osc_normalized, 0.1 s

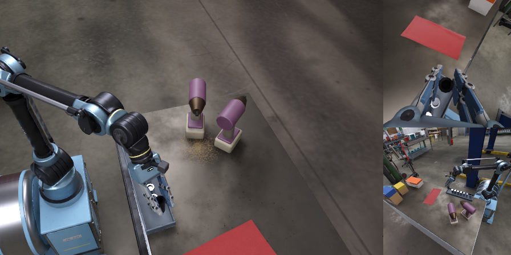R 634 -499 1164, 20 -52 -83, -93 -36 0, 30. Camera 531 -960 2054, 24 61 -75, 95 -31 5

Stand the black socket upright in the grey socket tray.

[-0.012, 0.007, -0.065, 0.000, 0.000, 0.000, 0.75]
